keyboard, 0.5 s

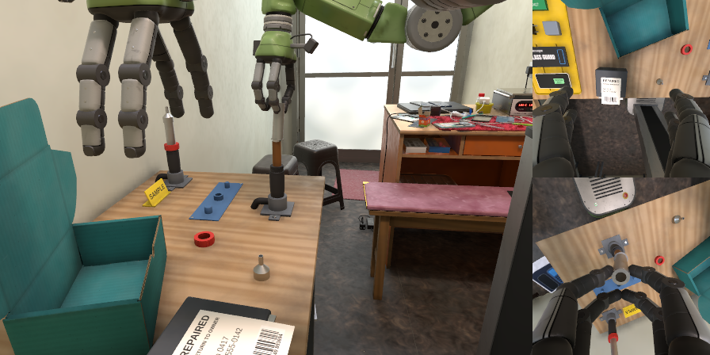R 10 137 783, -9 98 -16, -46 -18 -87, 17, tips 18 -17 146, 18 17 147, -18 7 143, -18 -6 143. L -106 71 349, 0 100 0, 23 0 97, 126, tips 18 74 147, 18 -74 147, -18 -74 147, -18 74 147. Base. Camera 374, -1 36 93, 100 3 0

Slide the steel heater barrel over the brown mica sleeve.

R> a3 f3 s3 x15
